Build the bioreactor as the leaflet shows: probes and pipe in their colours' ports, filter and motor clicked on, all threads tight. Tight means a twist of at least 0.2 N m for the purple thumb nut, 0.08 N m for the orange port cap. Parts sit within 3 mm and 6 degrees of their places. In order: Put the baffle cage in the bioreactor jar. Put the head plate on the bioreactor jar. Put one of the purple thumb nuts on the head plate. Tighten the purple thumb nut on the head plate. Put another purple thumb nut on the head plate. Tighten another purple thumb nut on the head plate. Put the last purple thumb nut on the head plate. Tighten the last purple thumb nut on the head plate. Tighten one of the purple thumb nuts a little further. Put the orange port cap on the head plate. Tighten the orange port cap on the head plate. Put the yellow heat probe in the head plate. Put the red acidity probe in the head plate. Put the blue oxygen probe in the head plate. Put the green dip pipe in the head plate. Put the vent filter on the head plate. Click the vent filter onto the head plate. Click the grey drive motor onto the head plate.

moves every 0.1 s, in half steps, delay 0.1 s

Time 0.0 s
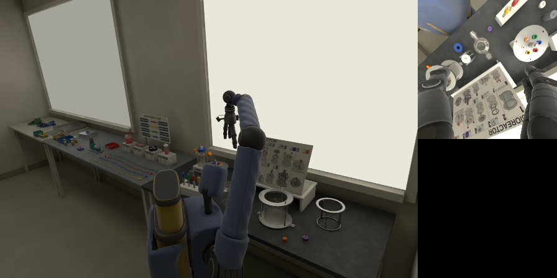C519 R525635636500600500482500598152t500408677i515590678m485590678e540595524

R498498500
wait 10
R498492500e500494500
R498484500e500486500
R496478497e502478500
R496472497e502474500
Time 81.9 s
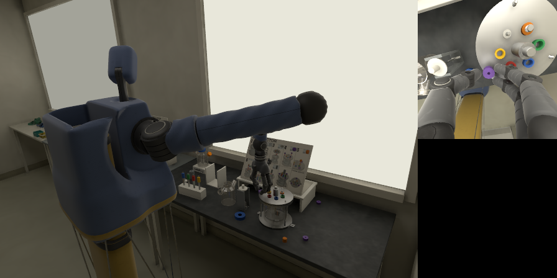C519 R559688581500600500569500428026t500475676i515524678m485523678e584553488

R496504499500406500500
R496504499500406500500
R496504497500406500500e500498500
R498502498500422500500
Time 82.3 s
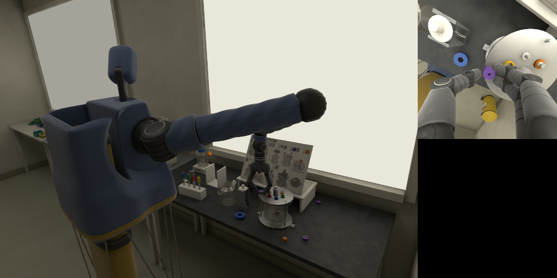C519 R559689581500600500598500481026t500475676i515524678m485523678e584552489

R498500498500460500500
hold
hold
R496498501500500500500
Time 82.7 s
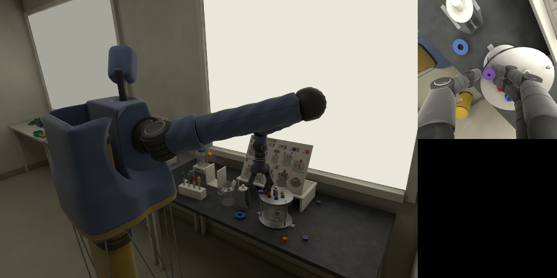C519 R559690580500600500599500517026t500475676i515524678m485523678e584551489

hold
hold
Rt500504500i500494500m500494500
hold
Rt500504500i500494500
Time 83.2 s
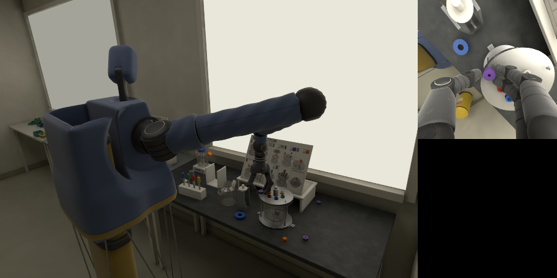C519 R559690580500600500599500517020t500478676i515521679m485520679e584551489

Rt500504500i500500499m500499499
Rt500501500i500497499m500497499
Rt500504498i500494498m500495498
Rt500507497i500490497m500491497
Rt500508497
R496496499500518500500t500508497i500490497m500491497
R496496501500556500500i500491497e501508494
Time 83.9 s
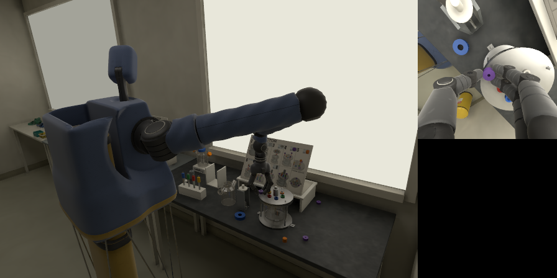C519 R559690580500600500599500515016t500480676i515520678m485518678e584551489

R496496501500586500500
R495496503500598500500e503516494
R498496502500600500500
R498496502500600498500e501512494
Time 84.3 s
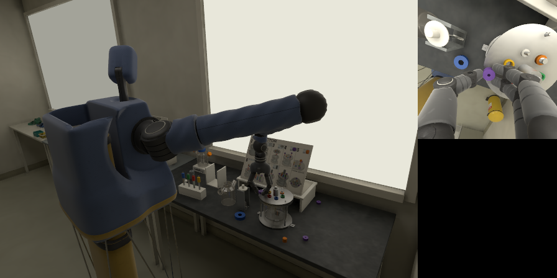C519 R559690581500600501590500455016t500480676i515520678m485518678e584553488

R498496502500600498500
R498496502500598500500
R500496502500598500500e503516492
R500496502500600500500
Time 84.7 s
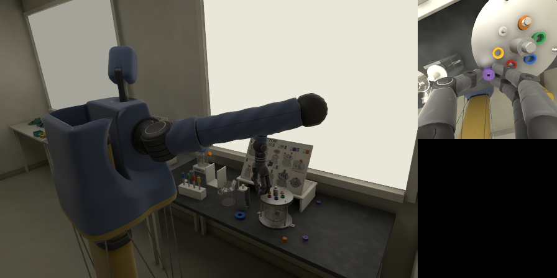C519 R559690581500600501527501404016t500480676i515519678m485517678e584557487

R498496502500598500500t500509497m500494498e501512494
R500496500500598500500
R500496500500598500500
R500496500500598500500e501514492
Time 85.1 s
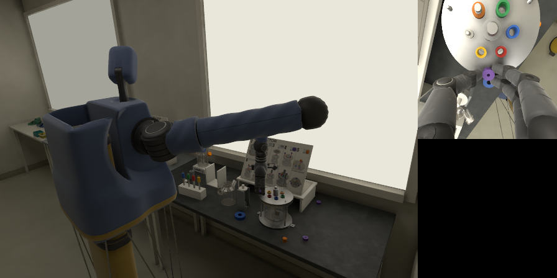C519 R560690581500600501456501410016t500480676i515519678m485517678e585560486

R500496498498598500500
R498496498498598500500
R498498498500598498500e501516490
R499496496500598498500
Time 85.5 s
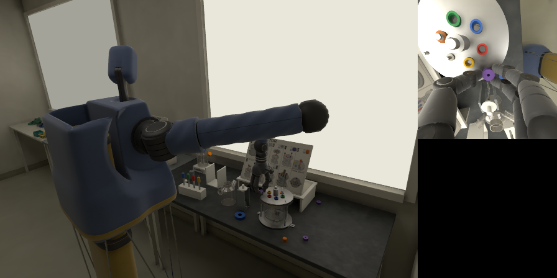C519 R560690581500600500411500454016t500480676i515519678m485517678e585561485

R499496496500598500500e500512490
R497498495500598500500
R496496497500598500500e499512492
R496498497500598500500
